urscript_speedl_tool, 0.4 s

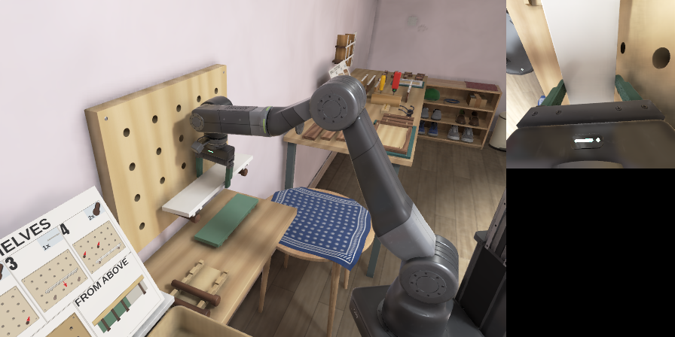R -115 545 950, -9 100 4, -90 -10 43, 91. Base. Camera 743, 1 47 88, 100 -2 0

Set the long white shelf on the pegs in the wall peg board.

speedl(in_tool([-0.002, -0.005, 0.032, 0.00, 0.00, 0.00]), a=5)
rq_move(68)
set_base([0.000, 0.000, 0.000])
